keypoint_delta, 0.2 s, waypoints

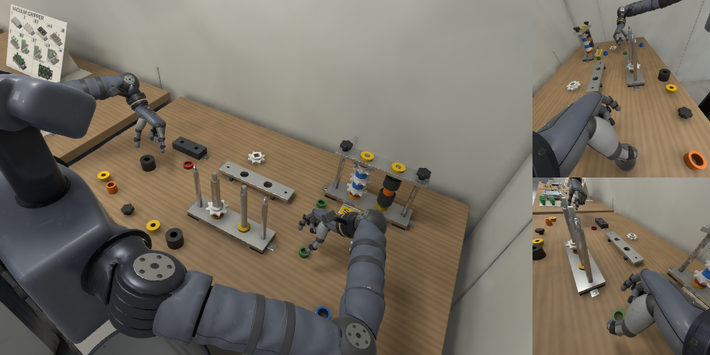R 143 773 580, -48 87 -10, -20 0 98, 41, tips 15 8 124, 15 85 125, 6 43 74, -10 40 66, -21 39 60. L -365 735 915, -12 87 -47, -97 1 25, 53, tips 14 0 124, 15 -93 125, 6 -44 74, -10 -40 66, -22 -39 59. Camera 849, 3 69 73, 100 -4 0

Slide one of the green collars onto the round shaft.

R507514500504501501500500490t500500500i500500500m500500500r500501500l500500500 L479527519501500500492501501t500500500m500500500r500500500l500500499
